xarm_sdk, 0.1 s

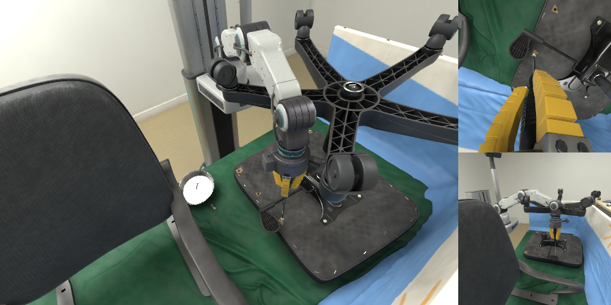R 614 -205 1011, 6 -2 -100, -60 80 -6, 16. Camera 837 -494 1549, -59 33 -74, 56 82 -9
arm.set_servo_cartesian([614.0, -205.1, 1010.7, -176.8, 2.0, -142.7])
arm.set_gripper_position(134)

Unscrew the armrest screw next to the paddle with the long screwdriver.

arm.set_servo_cartesian([613.9, -204.6, 1007.1, -176.8, 1.9, -142.7])
arm.set_gripper_position(36)
